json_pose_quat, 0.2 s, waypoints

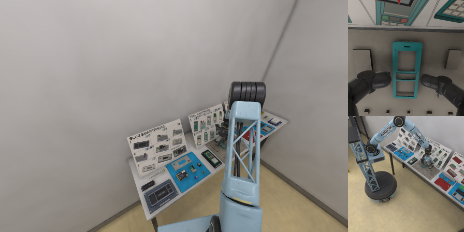R 678 -351 849, 0 0 -100, 36 -93 0, 46, tips 0 -36 158, 30 125 157, 0 34 160, -30 124 157. Base. Camera 28 189 1635, 82 -13 -56, -16 -99 0
{"arm": {"position": [0.678, -0.351, 0.849], "rotation": [0.001, 0.984, 0.181, 0.002], "gripper": 0.046, "thumb": [0.000, -0.036, 0.158], "index": [0.030, 0.125, 0.157], "middle": [0.000, 0.034, 0.160], "ring": [-0.030, 0.124, 0.157]}, "base": [0.000, 0.000, 0.000]}

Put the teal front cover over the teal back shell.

{"arm": {"position": [0.678, -0.351, 0.842], "rotation": [0.002, 0.984, 0.181, 0.003], "index": [0.030, 0.124, 0.158]}}
